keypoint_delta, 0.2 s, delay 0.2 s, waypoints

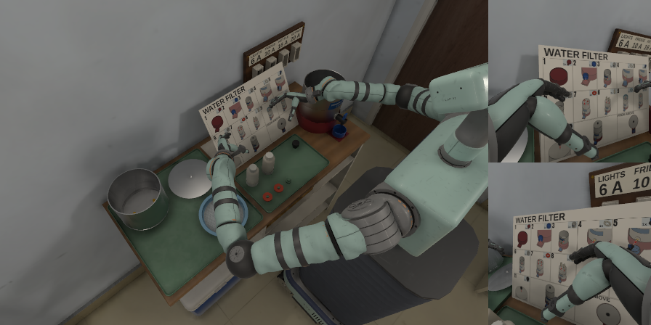R 145 873 818, -60 57 -56, -68 0 74, 81, tips 13 -10 103, 18 88 105, 4 90 105. L -23 871 664, 60 58 55, 68 0 -74, 81, tips 13 11 103, 18 -89 104, 3 -90 105. Base. Camera 1870, 0 83 55, 100 0 0

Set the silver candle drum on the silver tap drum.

R498499497500503502499501501t500500500i500501500m500500500 L498500498500502499500501499t499500500m500501500 B502558499
